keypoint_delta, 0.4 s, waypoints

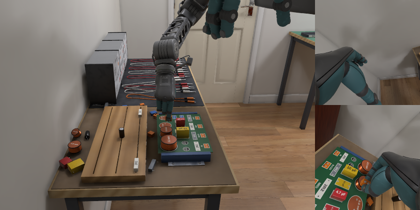R 33 426 754, 0 100 0, -9 0 -100, 2, tips 15 35 124, 16 59 125, 7 45 62, -10 43 56. L 118 55 339, 0 100 0, 90 0 43, 96, tips 15 12 123, 21 -106 124, 4 -106 125, -12 -107 122. Base. Camera 514, 0 45 89, 100 1 0

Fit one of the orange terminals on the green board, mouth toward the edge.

R531500493494499495511499507t501512496i502488496m500500500r500500500 L500500500 B500500500
